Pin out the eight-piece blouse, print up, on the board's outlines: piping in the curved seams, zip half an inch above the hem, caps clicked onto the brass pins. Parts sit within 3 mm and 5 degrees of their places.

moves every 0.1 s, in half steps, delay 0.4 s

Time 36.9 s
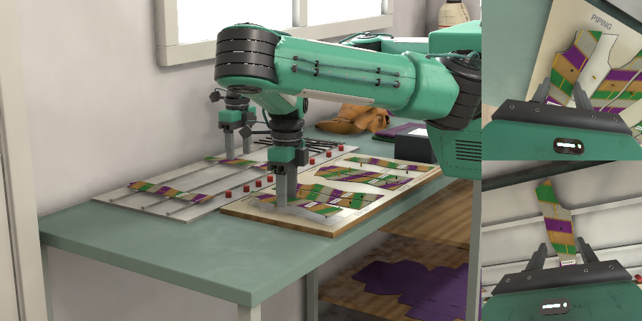C515 R497624738500600500561500580063e588560756 L525626634500600500541500591048e505536550

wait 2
R501510502 L503504500
R501520502 L503510500500498500500
R503520500 L503514500
R502514499 L500514500
R503508500 L500512500
R503504500 L503510500
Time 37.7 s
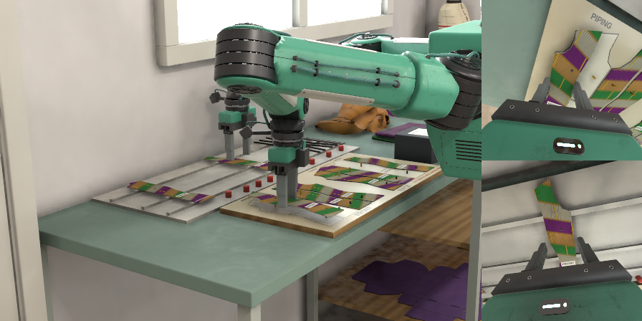C515 R497626738500600500561500579063e588560756 L526626634500600500541500591048e505536550

L503506500
hold
hold
R502498499500500500487 L502500499498500501510
L502500499498500501508
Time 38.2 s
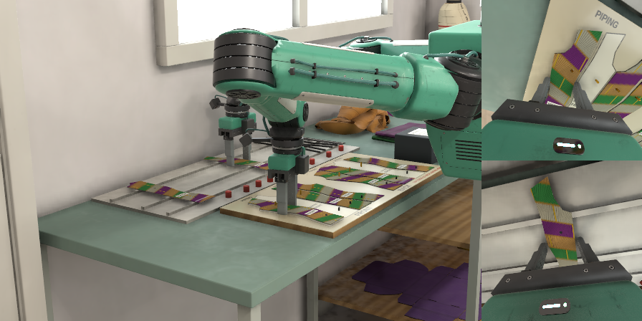C515 R497629738500600500561500579063e588563755 L526630634500600500540500592048e504538551

hold
hold
L501496502
R503498500500500500495 L498484501
L492474506500502500500
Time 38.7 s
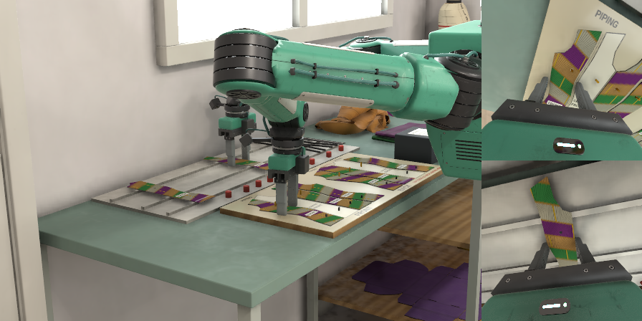C515 R497629738500600500561500579054e588563755 L526630634500600500540500592056e504538551

L480468513
L463470524500504500507e499482516
L443472534500506500500
R503492500 L429478542500506500500
R503482498 L421486548500506500500
R506472488 L417492549498508501500e487500548
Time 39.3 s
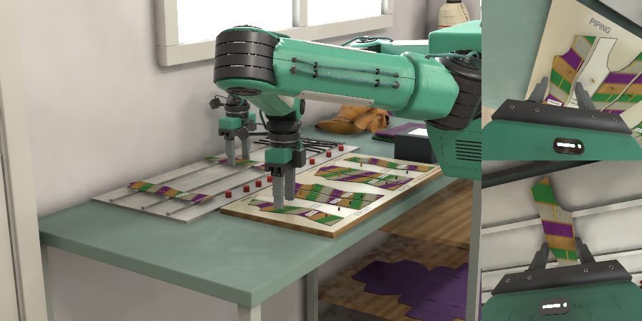C515 R497629738500600500561500579054e588563755 L522625636500600500541500591056e504536551

R513470475 L415494551500508503500e487498555
R521470456 L414496552501508502500e487504555
R527474436 L415498551501508502500
R530482418 L415500551501508502500
R536492406 L414498552501508502500
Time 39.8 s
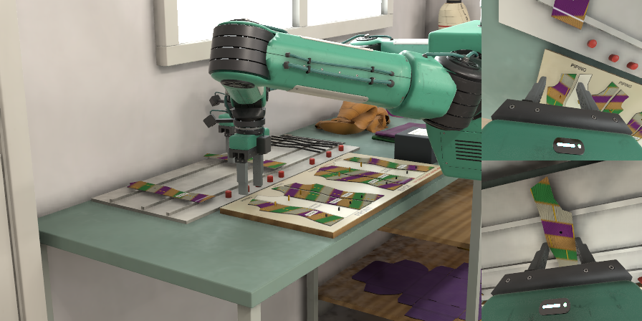C515 R498625736500600500561500579054e588560756 L501621648501600500547500588063e502535562

R538496402 L414500549500508500500e491516570
R540498401 L415504551498508501500
R540498401 L418506548500508503500
R538498402 L426512545501506502500
R538498402 L437514536501506502500
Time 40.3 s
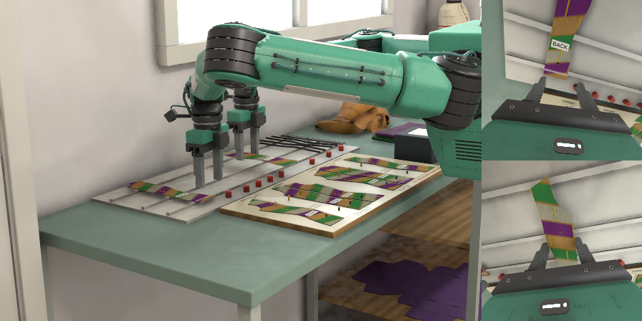C515 R504621719500600501561499579054e589557756 L480621661501600500553500585063e499538573

R538498402e478496472 L454512528
R538498402e472498464 L469508519500502503500
R538496402e471500462 L481506512501502502500
R538496402e471502456 L492502506
R538498399e469502453 L498502501e501508514
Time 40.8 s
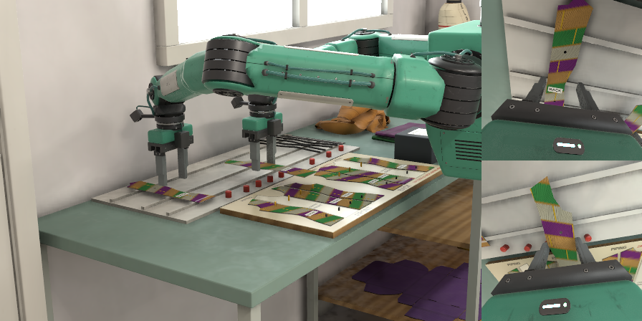C515 R514621693500600501561499579054e585557752 L458624673501600500558499581063e498545591

R538502405 L502500499498500501500
R534506413498500501500
R529514430
R521512446
R516508462
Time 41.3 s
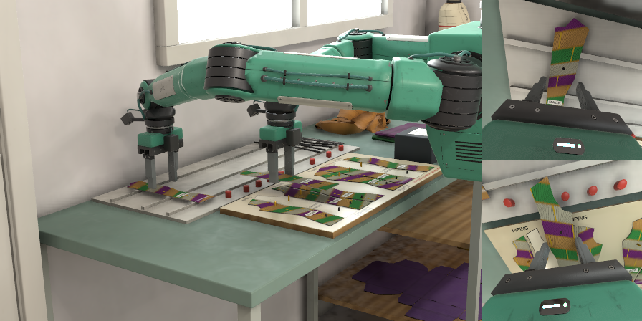C515 R524621666500600501561499579054e577556741 L453626676501600500560499580063e498548597

R513506477
R507504489
hold
hold
R503498500
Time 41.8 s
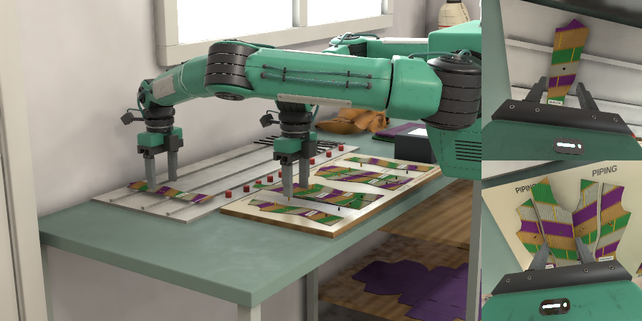C515 R530624648500600500561500579054e571558730 L453626676500600500560500580063e498547597

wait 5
R503504500 L503508500
R503510500 L503516500
R501514502 L503518500
R501514502 L501514502
R503510500 L503508500
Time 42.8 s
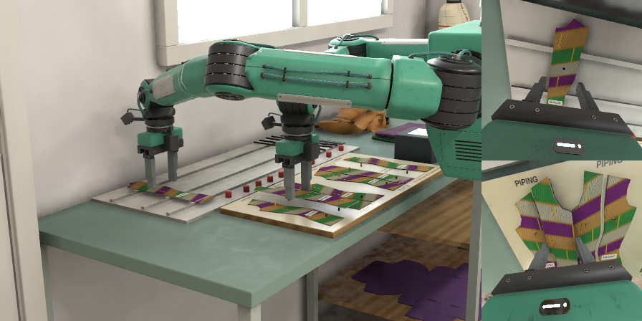C515 R531625647500600500561500579054e571558729 L453626676500600500560500580063e498547597

R503506500 L503502500
hold
L503498500
hold
hold
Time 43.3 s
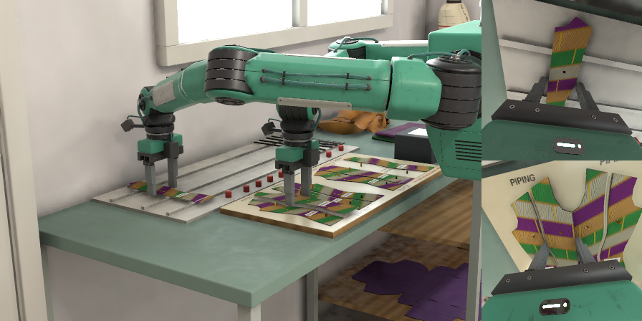C515 R531628647500600500561500579054e571560729 L453630676500600500560500580063e498549598

R502500499500500500510 L503498500500500500487
R502500499500500500508
hold
R503500500
R503498500
R502490503 L503498500500500500495
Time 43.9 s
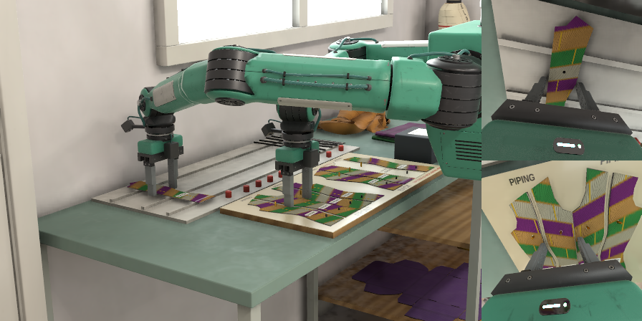C515 R531629647500600500561500579064e571560729 L453631676500600500560500580055e498550598

R503478508
R503470520500502500500
R505470536500502500460
R507474561500504500460
R508480579500504500461 L503496500
R509488594500504500500 L504486502
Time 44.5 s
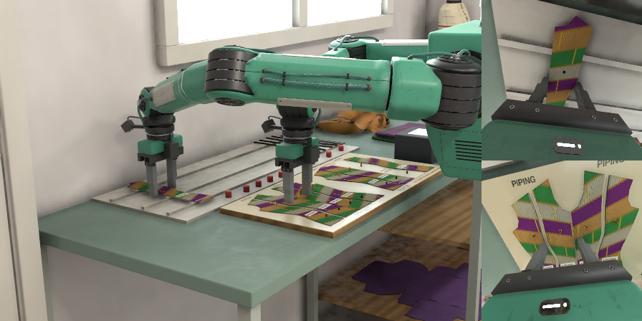C515 R531626648500600500561500579062e571559729 L453631676500600500560500580054e498550598

R510494601500506500500 L508476501
R511498603500506500500 L522470506
R510498604500506500500 L539468511
R510498604 L562470518
R511500605500506500500 L580472524e504470499
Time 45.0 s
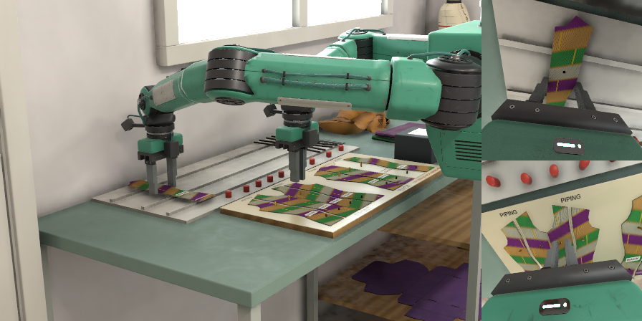C515 R532621670500600500564500577014e582556748 L454629676500600500560500580054e498549597

R512500604500506500500 L596480529e506468505
R511498603502506499500 L603486532
R510498604502506499500 L606494532
R510498604 L606496532
R511500603501504502500e557496537 L606498532e508488529
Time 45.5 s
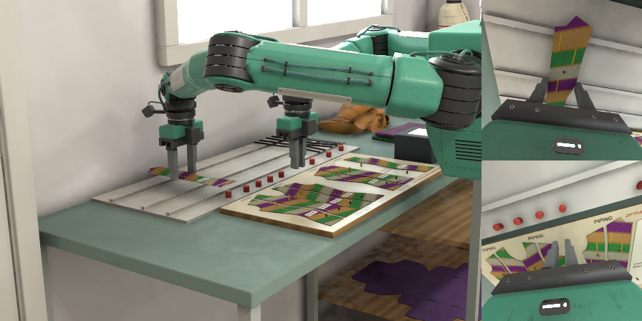C515 R535621698500600499568501573014e598555765 L471622682500600500560500580054e499541596

R510500604501506502500 L607498534e510484535
R510498604500506500500 L607498534e511486537
R508498602500506500500 L606498532e513488543
R508498602502506499500 L606498532
R508498602502506499500 L604498530
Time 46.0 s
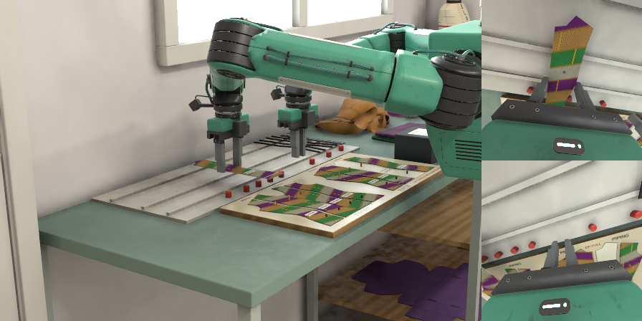C515 R537621723500600500571500571014e611555775 L496621689500600500560500580054e500537599

R510498604501506502500 L606498529503500500500
R510498601501506502500 L606498532
R510498601 L606498532e527492565
R509500599502504499500 L604500530e533490568
R508502592502506499500 L604498530
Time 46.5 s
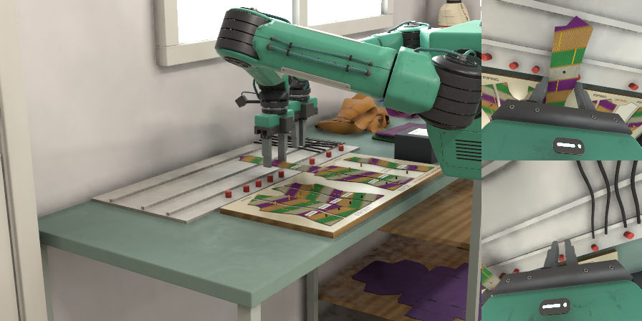C515 R539621752500600500575500566014e625555781 L525621698500600500559500580054e504533611

R507502581501506502500 L606498529
R506504566501504502500 L606500529
R505506549 L605506528e547504570
R502506529 L596510527e547508567
R501504514 L585512525e544510560
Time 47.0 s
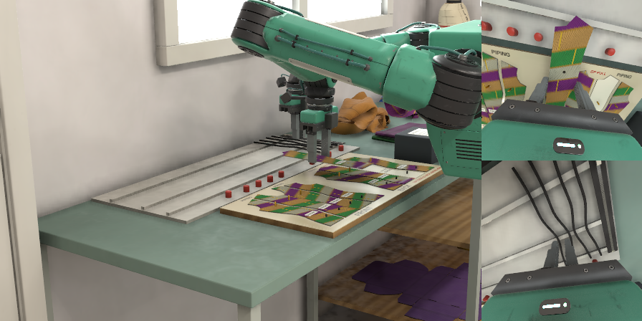C515 R541622778500600500578500563014e633556784 L553621706500600500560500580054e512531628

R501502504 L569512517
L553512512
L532508508
R500496497500502500500 L518506504
L507502499
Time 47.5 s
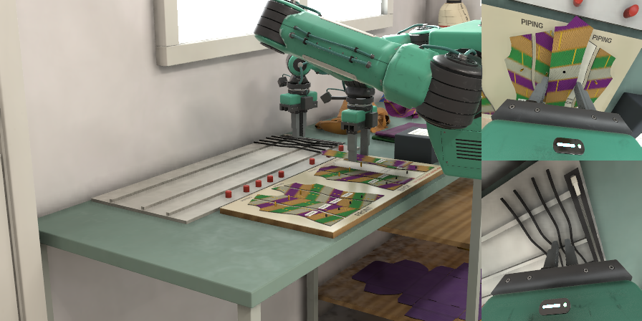C515 R542624789500600500579500562014e634558785 L578624714500600500560500580054e524531646

hold
hold
R500498497
hold
R501498494 L499498496
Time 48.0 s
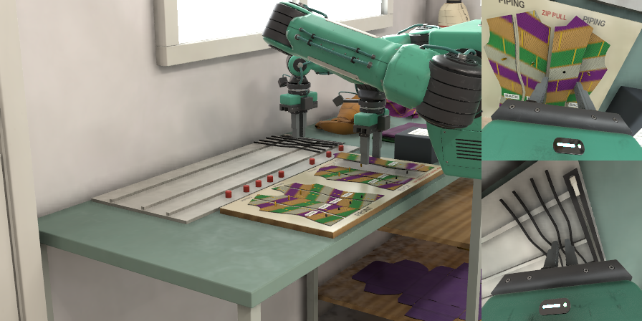C515 R542624789500600500579500561014e634558785 L585626716500600500559500580054e528533651

hold
L499498496
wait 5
R492506503 L502504499
R485514507 L502510499
R488518504 L502514499
R497514502 L500514497
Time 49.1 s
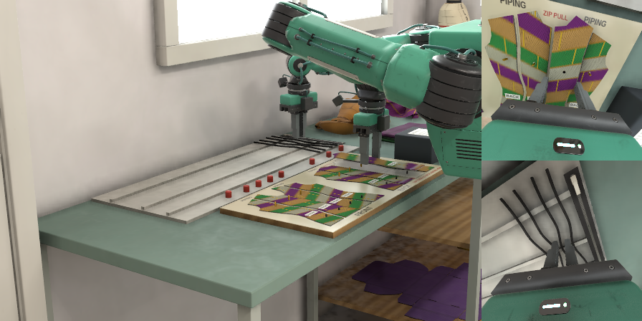C515 R542624788500600500579500561014e634558785 L584626715500600500560500580054e528533651

R502508499 L502512496
R500506497 L502510499
hold
R500500497
L500500497
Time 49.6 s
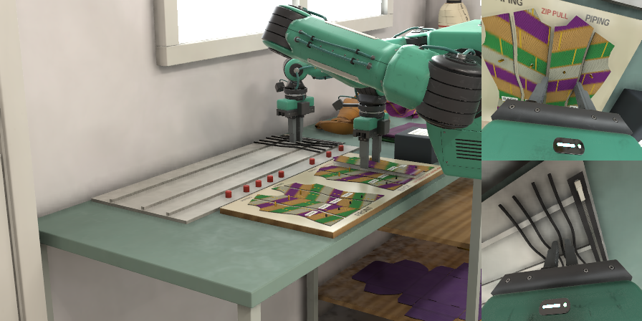C515 R540628790500600500579500561014e632559784 L584629715500600500560500580054e528535652

hold
R500498497502500499486 L500500497500500500510
L500500497500500500508
hold
R502496499
L502498499
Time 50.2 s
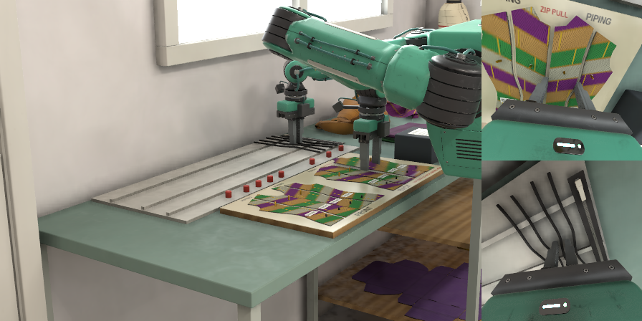C515 R540629790500600500579500561011e632560784 L584630715500600500560500580054e528536652

L500490497
L497478492
L485470484
L471468472e477478467
L454472457e468472452
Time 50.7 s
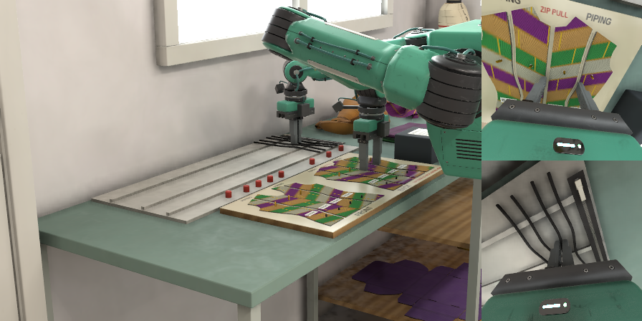C515 R540629790500600500579500561004e631560784 L584630715500600500560500580062e528536652

R500496497 L439474444
R499486496 L427476432
R501476492 L421478427
R503470478e500484500 L420480426e451486407
R504470459e500482500 L420480426e458488406
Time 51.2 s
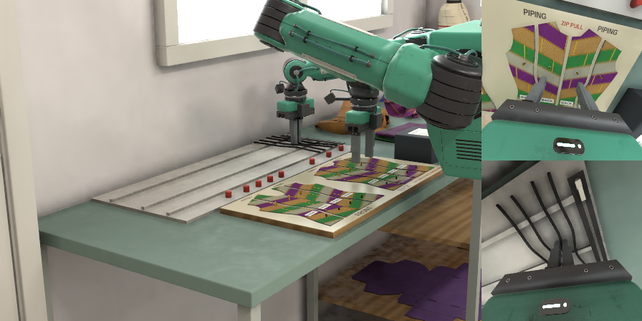C515 R540629790500600500579500561004e631560784 L575622707500600500560500580062e521529641

R504474434 L420476426e462486398
R504480414 L418476424e468490396
R504488398 L420484426e472498398
R506494390 L420494426e476506400
R507498385 L420500426e481510401
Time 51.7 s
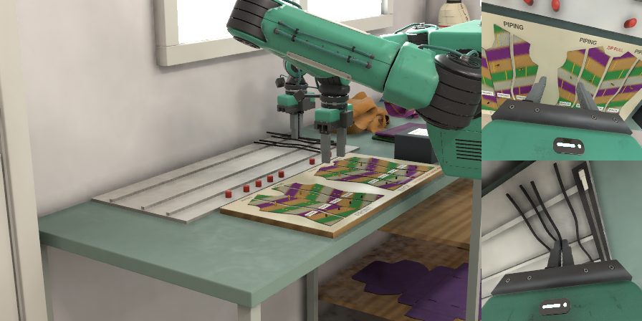C515 R540623784500600501579500561004e632557784 L555617690500600500560499580062e510525620

R507498385 L420498426498502501500e487512401
R506498387 L421498424e491514401
R505496385 L420498426e497514404
R506498387 L420500426e502516408
R507498388 L421500427e507516414
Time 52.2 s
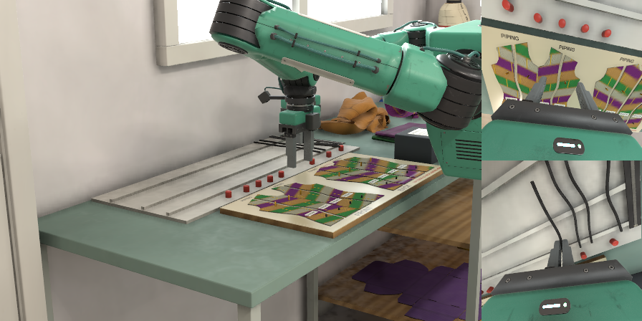C515 R542621753500600501579499561004e628555783 L531615668500600500560499580062e502525586

R507498388 L426498431e510516424
R506498387498500501500 L435498439
R507498385 L448498452
R507498388 L463498465
R508498390 L478498479
